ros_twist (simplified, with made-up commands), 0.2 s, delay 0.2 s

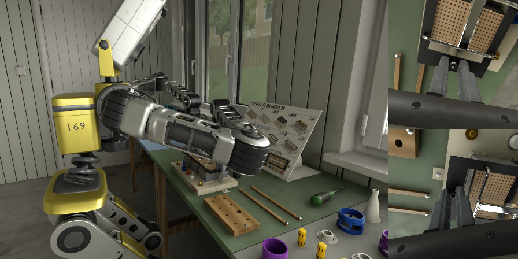R 373 -128 82, 2 -1 -100, -41 91 -2, 10. L 367 115 83, 0 0 -100, -100 -10 0, 15. Base. Camera -6 -779 398, 38 89 -23, 92 -39 -1

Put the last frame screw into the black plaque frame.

right_twist: {linear: {x: -0.001, y: 0.006, z: 0.000}, angular: {x: 0.04, y: -0.05, z: -2.09}}
right_gripper: {position: 0.000}
left_twist: {linear: {x: 0.000, y: -0.001, z: 0.001}, angular: {x: 0.00, y: 0.00, z: 2.20}}
left_gripper: {position: 0.014}
cmd_vel: {linear: {x: 0.000, y: 0.000}, angular: {z: 0.00}}
